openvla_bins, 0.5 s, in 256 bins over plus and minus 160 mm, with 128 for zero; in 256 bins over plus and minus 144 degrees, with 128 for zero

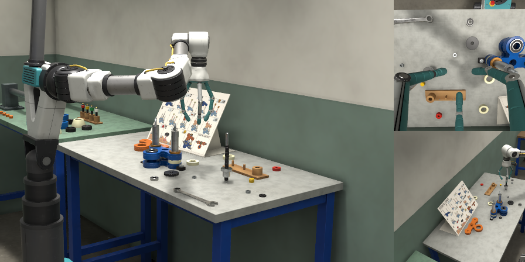R 3 -44 2261, -2 98 21, -12 -21 97, 60, tips 0 -37 200, 32 18 199, -31 18 199. Base. Camera 644, 1 -98 -21

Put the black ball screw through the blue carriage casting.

194 141 82 128 128 128 88 128 128 128 128 128 128 128 128 128 128 128 128
